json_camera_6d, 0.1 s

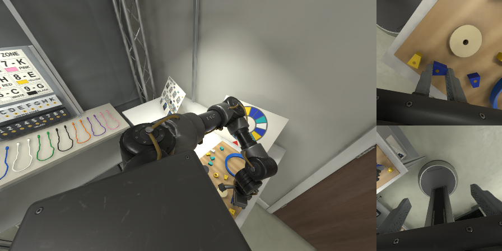R 268 335 204, 0 75 66, 39 61 -69, 110. L 225 363 612, 0 75 66, 29 -63 72, 24. Base. Head 67 41. Camera 719, 0 -75 -66
{"right": {"position": [0.268, 0.335, 0.204], "rotation": [0.921, -0.256, 0.293, 0.389, 0.606, -0.693], "gripper": 0.110}, "left": {"position": [0.225, 0.363, 0.612], "rotation": [-0.957, -0.192, 0.219, 0.291, -0.631, 0.719], "gripper": 0.024}, "base": [0.000, 0.000, 0.000], "head": [1.170, 0.718]}

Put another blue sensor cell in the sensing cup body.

{"right": {"position": [0.268, 0.335, 0.204], "rotation": [0.921, -0.257, 0.293, 0.389, 0.606, -0.693], "gripper": 0.110}, "left": {"position": [0.206, 0.324, 0.614], "rotation": [-0.954, -0.200, 0.223, 0.299, -0.615, 0.730], "gripper": 0.016}, "base": [0.000, 0.000, 0.000], "head": [1.170, 0.718]}
